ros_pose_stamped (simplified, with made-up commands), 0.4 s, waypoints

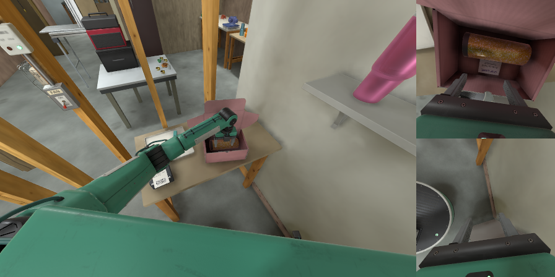R 202 -383 793, 37 -19 -91, 45 -82 36, 62. L 638 -25 947, 1 0 -100, 23 -97 0, 86. Base. Head 7 50. Camera 130 7 1590, 64 8 -76, 12 -99 0
right_pose: {position: {x: 0.2019, y: -0.3829, z: 0.7934}, orientation: {x: 0.941, y: 0.264, z: 0.156, w: 0.147}}
right_gripper: {position: 0.0619}
left_pose: {position: {x: 0.6376, y: -0.0252, z: 0.9470}, orientation: {x: -0.993, y: -0.116, z: -0.003, w: 0.000}}
left_gripper: {position: 0.0859}
base: {forward: 0.0000, left: 0.0000, turn_left: 0.000}
head: {pan: 0.118, tilt: 0.868}

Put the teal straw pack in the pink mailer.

right_pose: {position: {x: 0.2019, y: -0.3820, z: 0.7937}, orientation: {x: 0.940, y: 0.264, z: 0.156, w: 0.148}}
left_pose: {position: {x: 0.6148, y: 0.0942, z: 0.9721}, orientation: {x: -0.993, y: -0.112, z: -0.038, w: 0.006}}
left_gripper: {position: 0.0799}
base: {forward: 0.0000, left: -0.0001, turn_left: 0.000}
